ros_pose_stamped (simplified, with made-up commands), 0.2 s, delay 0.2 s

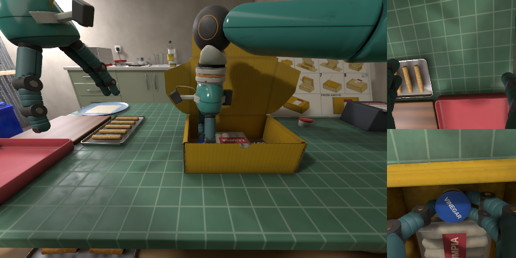R 504 -33 28, 0 1 -100, 100 1 0, 30, tips 0 -24 145, 12 24 147, -12 23 146. L 454 198 150, 9 -13 -99, -98 18 -11, 126, tips 0 75 145, 12 -74 147, -12 -74 146. Base. Head 0 26. Camera 195 0 220, 90 0 -43, 0 -100 0
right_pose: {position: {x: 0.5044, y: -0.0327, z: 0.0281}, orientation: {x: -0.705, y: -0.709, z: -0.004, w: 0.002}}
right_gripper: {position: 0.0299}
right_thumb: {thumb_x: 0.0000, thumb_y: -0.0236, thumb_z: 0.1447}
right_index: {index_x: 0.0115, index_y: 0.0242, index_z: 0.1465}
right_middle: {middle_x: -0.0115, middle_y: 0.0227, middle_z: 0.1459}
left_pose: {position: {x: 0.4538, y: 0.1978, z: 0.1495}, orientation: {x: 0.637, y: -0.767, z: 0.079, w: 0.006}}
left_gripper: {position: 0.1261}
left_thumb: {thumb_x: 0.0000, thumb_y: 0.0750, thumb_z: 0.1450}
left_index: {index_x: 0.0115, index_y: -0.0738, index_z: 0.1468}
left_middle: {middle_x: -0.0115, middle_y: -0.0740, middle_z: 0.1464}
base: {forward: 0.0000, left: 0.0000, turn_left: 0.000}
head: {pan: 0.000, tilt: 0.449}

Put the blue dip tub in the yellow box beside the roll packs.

right_pose: {position: {x: 0.5044, y: -0.0328, z: 0.0251}, orientation: {x: -0.705, y: -0.709, z: -0.001, w: -0.001}}
right_gripper: {position: 0.0333}
right_thumb: {thumb_x: 0.0000, thumb_y: -0.0260, thumb_z: 0.1448}
right_index: {index_x: 0.0115, index_y: 0.0265, index_z: 0.1466}
right_middle: {middle_x: -0.0115, middle_y: 0.0251, middle_z: 0.1459}
left_pose: {position: {x: 0.4538, y: 0.1980, z: 0.1494}, orientation: {x: 0.637, y: -0.767, z: 0.079, w: 0.006}}
left_thumb: {thumb_x: 0.0000, thumb_y: 0.0757, thumb_z: 0.1457}
left_index: {index_x: 0.0115, index_y: -0.0737, index_z: 0.1469}
left_middle: {middle_x: -0.0115, middle_y: -0.0739, middle_z: 0.1465}
head: {pan: 0.002, tilt: 0.448}
